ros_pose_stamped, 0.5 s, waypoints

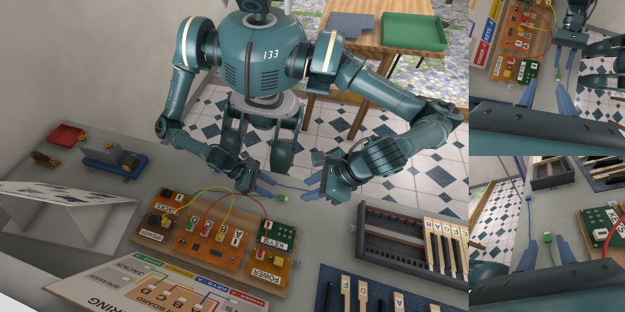R 358 144 56, -7 81 -58, 100 9 0, 38. L 421 247 214, -1 -50 -87, -100 0 2, 38. Base. Camera 768 203 770, -56 -24 -79, -34 94 -5
right_pose: {position: {x: 0.3577, y: 0.1443, z: 0.0560}, orientation: {x: -0.599, y: -0.656, z: -0.311, w: 0.339}}
right_gripper: {position: 0.0380}
left_pose: {position: {x: 0.4211, y: 0.2465, z: 0.2144}, orientation: {x: 0.686, y: -0.681, z: 0.177, w: 0.187}}
left_gripper: {position: 0.0380}
base: {forward: 0.0000, left: 0.0000, turn_left: 0.000}

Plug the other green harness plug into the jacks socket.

right_pose: {position: {x: 0.3567, y: 0.1578, z: 0.0450}, orientation: {x: -0.599, y: -0.656, z: -0.311, w: 0.339}}
right_gripper: {position: 0.0300}
left_pose: {position: {x: 0.4197, y: 0.2485, z: 0.2140}, orientation: {x: 0.685, y: -0.682, z: 0.175, w: 0.187}}
base: {forward: -0.0001, left: -0.0002, turn_left: 0.000}
